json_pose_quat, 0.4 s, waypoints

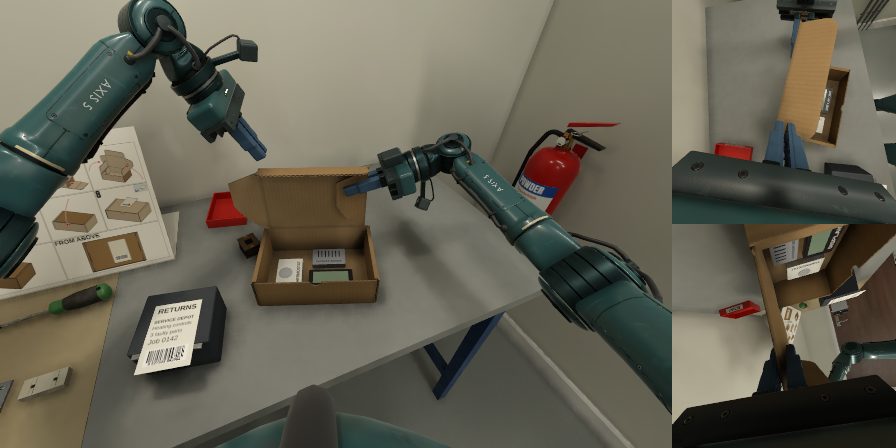R 597 -68 1030, 0 94 -33, -100 1 3, 8. L 588 100 1122, 16 -44 -88, -98 1 -18, 4. Base. Head -4 41. Camera 114 -6 1354, 75 -5 -66, -7 -100 0
{"right": {"position": [0.597, -0.068, 1.030], "rotation": [0.401, -0.568, 0.587, 0.414], "gripper": 0.008}, "left": {"position": [0.588, 0.100, 1.122], "rotation": [0.097, 0.667, -0.704, 0.222], "gripper": 0.004}, "base": [0.000, 0.000, 0.000], "head": [-0.069, 0.715]}

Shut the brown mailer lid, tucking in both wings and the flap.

{"right": {"position": [0.596, -0.067, 1.029], "gripper": 0.000}, "left": {"position": [0.602, 0.164, 1.106], "rotation": [0.156, 0.726, -0.566, 0.359], "gripper": 0.000}}
